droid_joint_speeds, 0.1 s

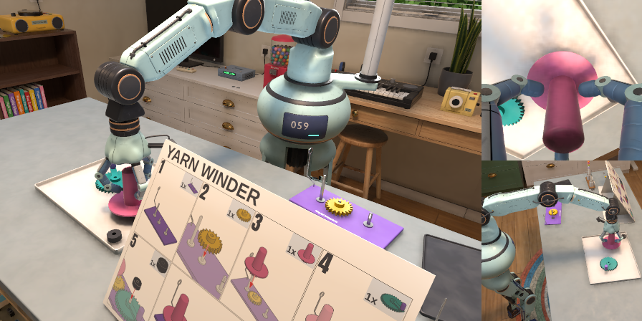R joints 36 71 42 3 64 -21, 556 -410 60, 1 0 -100, 96 -29 0, 48, tips 0 -33 133, 28 16 133, -28 16 133. Torso joints 317. Base. Camera 1210 -110 515, -88 -8 -47, -11 99 4

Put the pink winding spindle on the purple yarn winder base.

[0.00, 0.00, 0.02, 0.00, -0.02, 0.00, 0.66, 0.000, 0.000, 0.000, 0.000, 0.000, 0.000, 0.000, 0.000, 0.000, 0.000, 0.000, 0.000, 0.00]
